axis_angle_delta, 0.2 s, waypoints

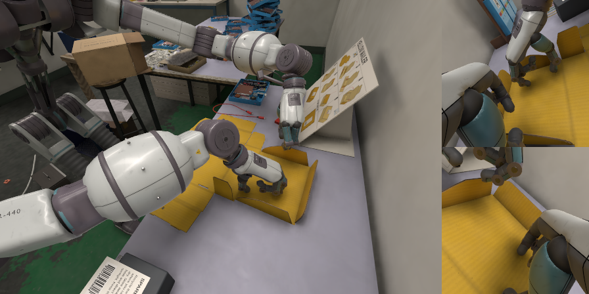R 813 -65 17, 1 -1 -100, 98 21 1, 40, tips 21 17 146, 21 100 149, 8 54 93. L 847 94 81, 4 -10 -99, -31 94 -11, 16, tips 24 -32 134, 25 -83 135, 9 -54 93. Base. Camera 845 -413 533, -29 66 -70, 93 36 -5

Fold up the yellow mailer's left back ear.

right position: 0.0 -0.1 -2.2; rotation: -0.31 0.89 0.32 1.2; gripper: 4.1; thumb: 0.0 0.1 0.0; index: 0.0 0.3 0.1; middle: 0.0 0.0 0.0
left position: -2.9 4.0 -0.5; rotation: 0.00 0.11 -0.99 5.5; gripper: 1.6; thumb: 0.0 0.0 0.0; index: 0.0 -0.1 0.0; middle: 0.0 0.0 0.0
base: 0.0 0.0 0.0
